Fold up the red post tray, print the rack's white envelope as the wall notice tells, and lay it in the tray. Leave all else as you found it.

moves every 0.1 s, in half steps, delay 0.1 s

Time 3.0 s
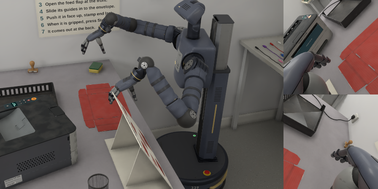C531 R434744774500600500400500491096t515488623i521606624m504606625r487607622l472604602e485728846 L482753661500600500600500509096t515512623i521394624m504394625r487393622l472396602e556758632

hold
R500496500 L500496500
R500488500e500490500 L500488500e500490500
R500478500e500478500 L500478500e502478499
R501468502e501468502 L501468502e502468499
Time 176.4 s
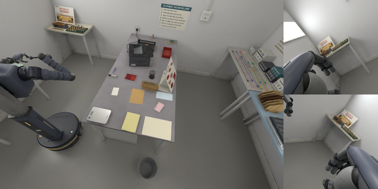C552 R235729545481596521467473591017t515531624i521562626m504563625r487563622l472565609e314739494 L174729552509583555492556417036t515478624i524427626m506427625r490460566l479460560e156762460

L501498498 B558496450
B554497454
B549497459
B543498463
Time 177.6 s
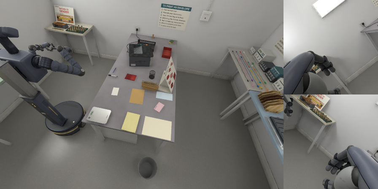C552 R270729583487596525493474596017t515531624i521562626m504563625r487563622l472565609e330739511 L213729606524583550470556423036t515478624i524427626m506427625r490460566l479460560e169762517

hold
hold
hold
hold
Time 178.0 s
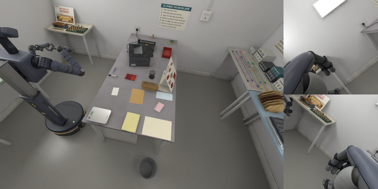C552 R270728583487596526494473596017t515531624i521562626m504563625r487563622l472565609e330739511 L213728605524583550470556423036t515478624i524427626m506427625r490460566l479460560e169762517

hold
hold
hold
B500500500
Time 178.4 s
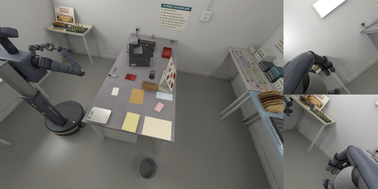C552 R270728582487596526494473596017t515531624i521562626m504563625r487563622l472565609e330739510 L214728606524583550469556423036t515478624i524427626m506427625r490460566l479460560e169762517

B504500498
B512500494
B523500490
B533500488
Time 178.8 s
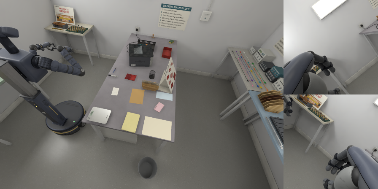C552 R273728584488596527496473596017t515531624i521562626m504563625r487563622l472565609e331739511 L218728608526583550468556424036t515478624i524427626m506427625r490460566l479460560e170762520

B541500486
B549500481
B555500476
B560500472
